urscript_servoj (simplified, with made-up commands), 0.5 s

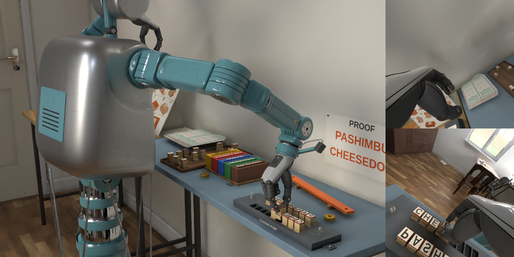R joints 74 94 -96 95 89 -91 -164, 228 -592 60, 5 -16 -99, -98 19 -8, 5, tips 17 32 124, 17 59 126, 7 45 62. L joints 108 58 -49 127 87 -112 63, 412 250 429, 0 0 -100, -100 0 0, 39, tips 15 -19 124, 24 -74 125, 6 -74 125. Torso joints 256. Base. Camera -729 -1403 589, 61 75 -24, 77 -64 -3
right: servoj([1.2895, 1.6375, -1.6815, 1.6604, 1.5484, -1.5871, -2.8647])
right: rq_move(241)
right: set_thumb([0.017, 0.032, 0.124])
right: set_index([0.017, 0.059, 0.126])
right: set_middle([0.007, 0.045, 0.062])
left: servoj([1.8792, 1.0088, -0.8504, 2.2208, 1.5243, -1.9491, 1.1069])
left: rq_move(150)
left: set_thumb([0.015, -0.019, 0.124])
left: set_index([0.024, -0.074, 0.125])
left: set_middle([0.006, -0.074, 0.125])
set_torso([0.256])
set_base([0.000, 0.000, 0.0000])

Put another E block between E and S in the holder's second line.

right: servoj([1.2694, 1.5903, -1.6924, 1.6038, 1.5634, -1.5984, -2.8732])
right: rq_move(255)
right: set_thumb([0.019, 0.050, 0.118])
right: set_index([0.019, 0.041, 0.119])
left: servoj([1.8790, 1.0077, -0.8514, 2.2195, 1.5229, -1.9491, 1.1064])
left: set_index([0.024, -0.073, 0.126])
